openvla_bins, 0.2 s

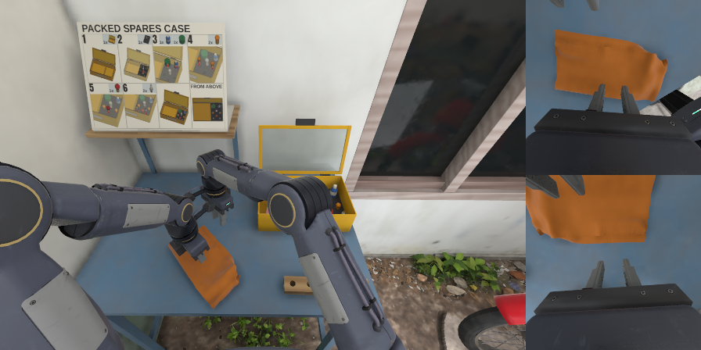R -149 148 753, -4 80 59, -73 -43 54, 34. L -193 237 660, 5 71 70, 73 46 -51, 29. Base. Head 0 41. Camera 697, 0 -75 -66

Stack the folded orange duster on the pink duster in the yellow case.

126 126 131 128 129 126 78 119 117 140 126 131 126 73 128 128 128 128 128
